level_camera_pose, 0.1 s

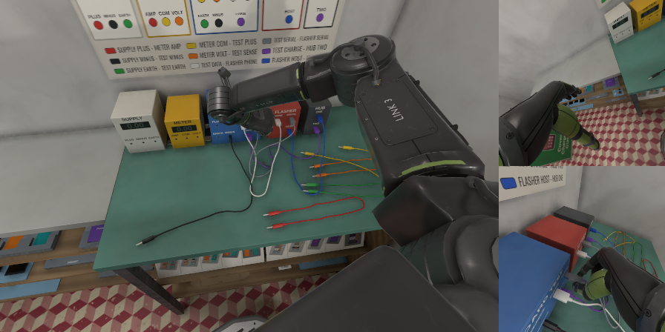R 27 483 574, -5 91 42, 98 -3 19, 5, tips 17 31 124, 16 57 126, 7 45 63, -10 43 55, -22 41 51. L -436 317 34, 0 100 0, 49 0 -87, 96, tips 15 12 123, 21 -106 124, 4 -106 125, -13 -107 122, -28 -104 102. Base. Head -29 49. Camera 575, 0 76 65, 100 0 0
R507621393495591542598497519005t500500500i500500500m500500500r500500500l500500500 L391579258500600500549500413096t500500500i500500500m500500500r500500500l500500500 B500500500 E500500

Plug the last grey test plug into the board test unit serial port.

R506621395495591542598497519000t502520493i503482492l501500500 L391579259500600500549500413096
